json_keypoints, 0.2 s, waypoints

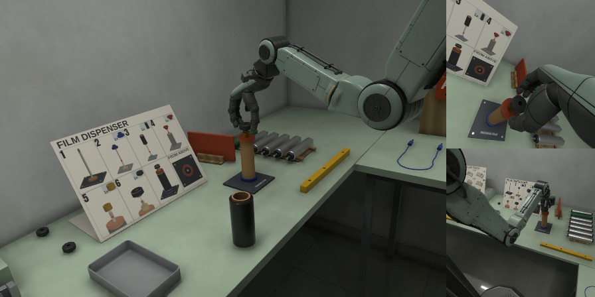R 581 368 211, 0 0 -100, 84 54 0, 58, tips 19 18 148, 31 94 150, 9 95 149, -13 49 79. Camera -444 449 538, 93 0 -37, -3 -100 -8
{"arm": {"points": [580.9, 367.8, 330.6, 548.2, 346.6, 210.6, 613.3, 388.6, 210.5], "thumb": [19.1, 18.0, 148.2], "index": [30.6, 94.4, 150.4], "middle": [8.5, 94.8, 149.4], "ring": [-13.5, 48.5, 79.3]}}

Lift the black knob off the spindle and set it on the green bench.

{"arm": {"points": [580.4, 367.5, 331.3, 549.6, 347.4, 211.4, 610.9, 387.1, 211.2], "thumb": [19.1, 21.0, 148.2], "index": [30.6, 89.9, 149.4], "middle": [8.5, 91.8, 149.4], "ring": [-13.5, 48.5, 79.1]}}
